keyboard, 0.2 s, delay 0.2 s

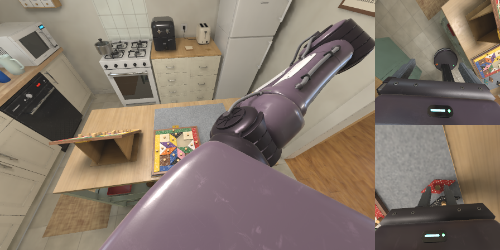R 270 662 456, 2 99 17, 99 0 -14, 32. L -505 268 -15, 0 100 0, 54 0 84, 110. Base. Head -57 52. Camera 719, 0 79 61, 100 0 0

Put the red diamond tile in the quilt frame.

R> f9
